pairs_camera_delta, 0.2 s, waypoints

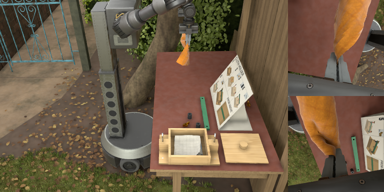R 273 -329 1775, 6 80 59, 100 -1 -9, 2. L 291 -481 1977, 5 88 48, -100 1 9, 2. Base. Camera 1968, -5 -80 -59

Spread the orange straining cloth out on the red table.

R: position x=+5 y=+2 z=+1 rotation rx=+0.0 ry=-0.2 rz=+0.2 grip=-1 | L: position x=+5 y=+2 z=+1 rotation rx=+0.0 ry=-0.1 rz=+0.3 grip=-2
